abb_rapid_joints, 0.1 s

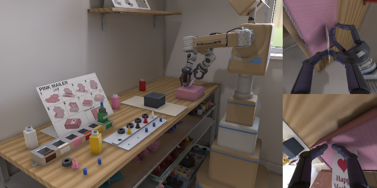R joints 84 3 -110 67 -44 7 -72, 452 11 93, 8 42 -90, -65 -67 -37, 9, tips 0 -13 146, 0 12 147. L joints 84 13 -107 125 -55 -55 -5, 357 8 168, 53 -44 -72, 79 -5 61, 0, tips 0 5 145, 0 -9 145. Torso joints 573. Base. Camera -154 1665 578, 50 -81 -31, -85 -52 -1
T_ROB_R: MoveAbsJ [83.5,3.1,-109.7,66.6,-44.1,7.1,-71.8], vmax, fine, tool0;
T_ROB_R: g_MoveTo 8.6;
T_ROB_R: Set_thumb [0.0,-13.2,146.3];
T_ROB_R: Set_index [0.0,12.0,147.4];
T_ROB_L: MoveAbsJ [84.3,12.9,-106.5,124.5,-55.4,-55.0,-4.9], vmax, fine, tool0;
T_ROB_L: g_MoveTo 0.0;
T_ROB_L: Set_thumb [0.0,4.6,145.0];
T_ROB_L: Set_index [0.0,-8.7,145.2];
Set_torso [573.2];
Set_base [0.0,0.0,0.0];

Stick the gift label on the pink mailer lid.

T_ROB_R: MoveAbsJ [86.1,6.0,-108.3,72.1,-46.4,6.3,-69.8], vmax, fine, tool0;
T_ROB_R: g_MoveTo 31.5;
T_ROB_R: Set_thumb [0.0,-13.3,146.3];
T_ROB_R: Set_index [0.0,34.1,153.1];
T_ROB_L: MoveAbsJ [85.0,14.2,-107.1,123.1,-51.5,-54.2,-9.7], vmax, fine, tool0;
T_ROB_L: g_MoveTo 0.3;
T_ROB_L: Set_thumb [0.0,0.0,142.8];
T_ROB_L: Set_index [0.0,-2.7,143.1];
Set_torso [574.2];
Set_base [0.1,0.0,0.0];
